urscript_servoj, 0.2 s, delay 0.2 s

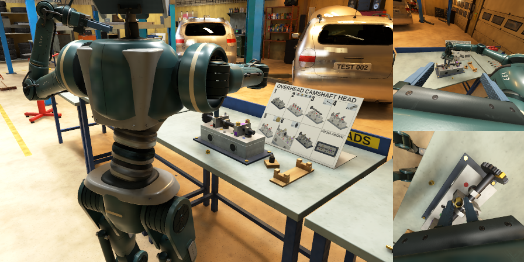R joints 83 11 -87 63 -97 88 -62, 556 -42 154, 0 0 -100, 91 41 0, 25. L joints 17 66 61 132 -47 88 7, 239 270 531, 55 -77 -31, -81 -58 0, 110. Torso joints 487. Base. Camera -661 -530 554, 84 41 -35, 43 -90 -1
servoj([1.4469, 0.1834, -1.5236, 1.0950, -1.6924, 1.5401, -1.0843]) # right
rq_move(197) # right
servoj([0.2883, 1.1590, 1.0662, 2.3098, -0.8290, 1.5302, 0.1290]) # left
rq_move(0) # left
set_torso([0.487])
set_base([0.000, 0.000, 0.0000])

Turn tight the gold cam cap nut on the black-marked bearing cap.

servoj([1.4597, 0.1831, -1.5464, 1.0893, -1.6650, 1.5274, -1.9871]) # right
